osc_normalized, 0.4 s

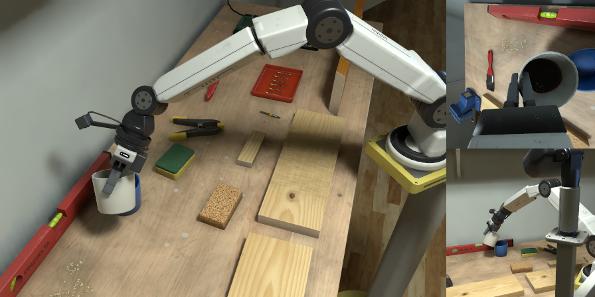R 757 -167 164, 60 20 -78, -31 -84 -45, 6. Camera 820 470 805, -33 -67 -67, -90 44 0

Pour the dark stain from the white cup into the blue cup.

[-0.030, -0.076, -0.017, 0.411, -0.151, -0.001, 1.00]
